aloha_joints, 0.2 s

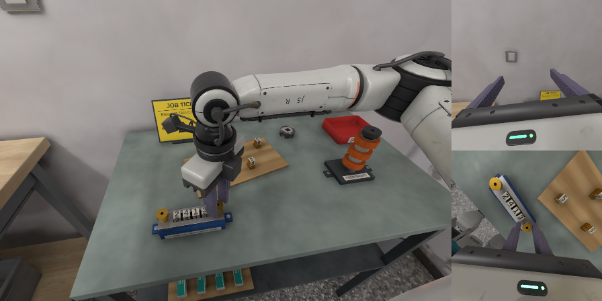R joints 95 32 -91 113 -86 89 43, 393 -98 67, 1 0 -100, 61 -79 0, 33. L joints 58 71 -6 133 68 -65 -129, 480 262 462, 94 -32 -7, -30 -93 22, 128. Torso joints 337. Base. Head -20 41. Camera 149 -29 453, 70 -26 -66, -34 -94 0
[1.015, 1.246, -0.108, 2.326, 1.191, -1.143, -2.259, 1.00, 1.664, 0.567, -1.594, 1.969, -1.493, 1.562, 0.747, 0.26, 0.337, 0.000, 0.000, 0.000, -0.348, 0.723]

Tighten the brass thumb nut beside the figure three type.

[1.015, 1.246, -0.109, 2.326, 1.191, -1.143, -2.259, 1.00, 1.646, 0.569, -1.574, 1.965, -1.501, 1.576, 0.289, 0.26, 0.337, 0.000, 0.000, 0.000, -0.347, 0.723]
